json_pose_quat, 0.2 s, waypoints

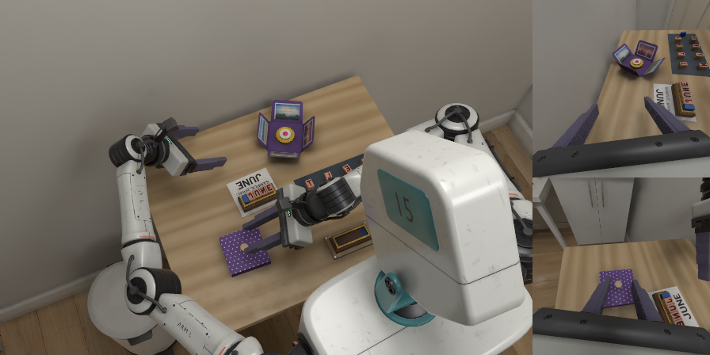R 385 122 78, 26 63 -73, 92 -38 0, 46. L 650 107 75, 15 -69 -71, -98 -21 0, 102. Base. Camera -31 285 1283, 40 -20 -90, -47 -88 -1
{"right": {"position": [0.385, 0.122, 0.078], "rotation": [0.204, -0.774, -0.517, -0.303], "gripper": 0.046}, "left": {"position": [0.650, 0.107, 0.075], "rotation": [0.239, 0.720, -0.580, 0.296], "gripper": 0.102}, "base": [0.000, 0.000, 0.000]}

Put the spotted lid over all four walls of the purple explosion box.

{"right": {"position": [0.386, 0.130, 0.065], "rotation": [0.205, -0.772, -0.519, -0.303]}}
